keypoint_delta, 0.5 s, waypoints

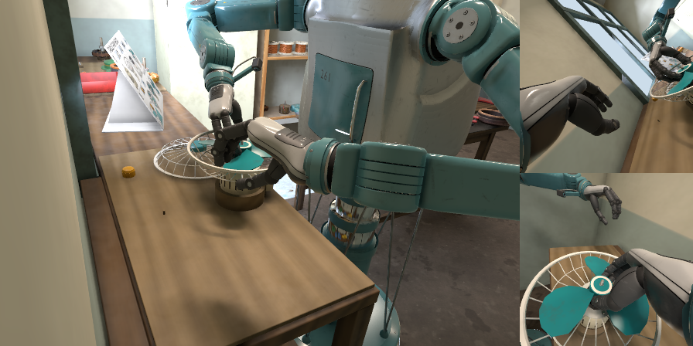R -25 301 704, 43 88 -19, -30 -6 -95, 37, tips 15 19 125, 21 72 125, 4 70 125. L -21 234 459, -59 72 37, 61 70 -39, 28, tips 15 -25 125, 21 -68 125, 4 -69 125. Base. Camera 440, 3 46 89, 100 -6 0

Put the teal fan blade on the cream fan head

R500500500504501513496500487t500492500i500508500m500509500 L500500500503503498497496501t500500500i500500500m500500500 B500500500
